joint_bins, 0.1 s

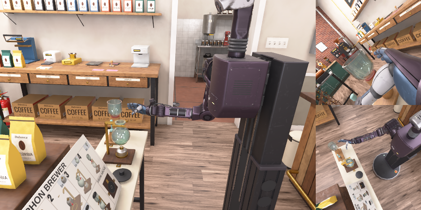R joints -11 25 14 96 -35 -13 148, 495 -406 201, 96 26 -13, 26 -96 0, 81, tips 12 -31 89, 18 110 90, 3 111 91, -11 111 88, -26 106 69. Torso joints 744. Base. Camera 371 795 706, -4 -93 -37, -100 4 2

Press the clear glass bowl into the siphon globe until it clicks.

134 131 135 114 131 143 130 255 128 128 128 128 128 128 128 128 128 128 128 128 128 128 128 128 128 128 128
